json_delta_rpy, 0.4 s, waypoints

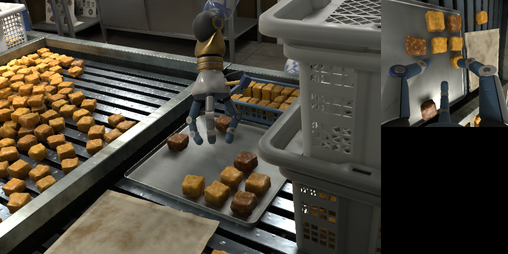R 723 -21 88, 49 29 -82, 78 -56 27, 59, tips 0 -38 147, 32 18 147, -33 19 147. Base. Camera 1372 419 590, -68 -52 -51, -56 82 -10

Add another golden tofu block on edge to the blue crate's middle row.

{"arm": {"position": {"x": 74.3, "y": -7.2, "z": -24.8}, "rotation": {"roll": -4.4, "pitch": 5.5, "yaw": -15.3}, "thumb": {"thumb_x": 0.0, "thumb_y": 0.2, "thumb_z": 0.0}, "index": {"index_x": 0.2, "index_y": 0.0, "index_z": 0.0}, "middle": {"middle_x": 0.4, "middle_y": -0.1, "middle_z": -0.2}}, "base": {"forward": -0.1, "left": 0.0, "turn_left": 0.0}}
